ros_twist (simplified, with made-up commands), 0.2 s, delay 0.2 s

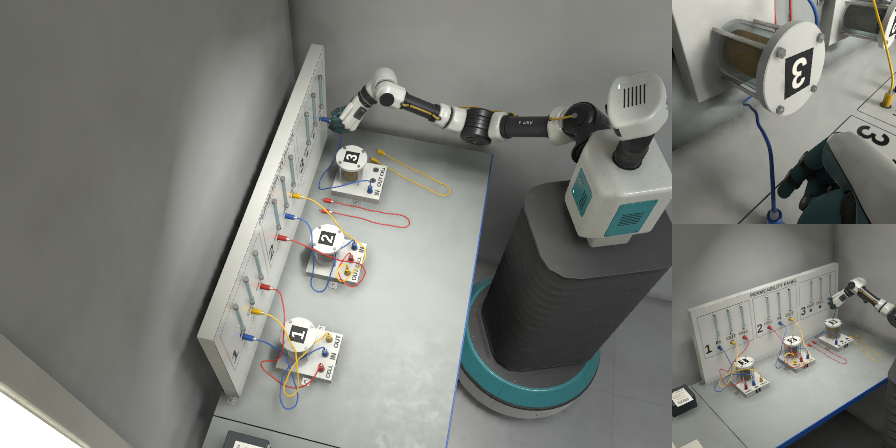R 669 -511 189, 68 -51 -53, 31 85 -42, 17, tips 16 24 125, 15 69 125, 7 44 74, -10 40 66, -21 40 59. Base. Camera 812 864 1762, -6 -53 -85, -99 12 -1

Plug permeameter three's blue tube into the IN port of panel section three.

twist: {linear: {x: 0.003, y: 0.004, z: -0.005}, angular: {x: 0.00, y: 0.00, z: 0.00}}
gripper: {position: 0.003}
thumb: {thumb_x: 0.004, thumb_y: 0.038, thumb_z: 0.004}
index: {index_x: 0.005, index_y: -0.038, index_z: 0.004}
middle: {middle_x: 0.000, middle_y: -0.001, middle_z: 0.004}
ring: {ring_x: 0.000, ring_y: 0.000, ring_z: 0.008}
little: {little_x: 0.004, little_y: 0.000, little_z: 0.000}
cmd_vel: {linear: {x: 0.000, y: 0.000}, angular: {z: 0.00}}
